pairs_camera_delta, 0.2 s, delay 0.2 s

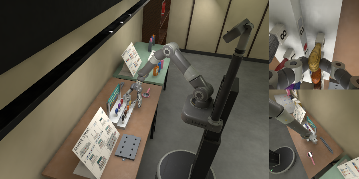R -36 106 1815, -41 90 14, 89 43 -15, 14, tips 0 -20 175, 30 95 176, 0 18 178, -30 95 176. Base. Camera 2100, 3 -81 -58

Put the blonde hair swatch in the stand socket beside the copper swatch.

position x=+0 y=+1 z=+1 rotation rx=+0.0 ry=+0.1 rz=+0.1 grip=+2 thumb thumb_x=+0 thumb_y=-2 thumb_z=+0 index index_x=+0 index_y=+0 index_z=+0 middle middle_x=+0 middle_y=+2 middle_z=+0 ring ring_x=+0 ring_y=+0 ring_z=+0 | base forward=+0 left=+0 turn_left=+0.0
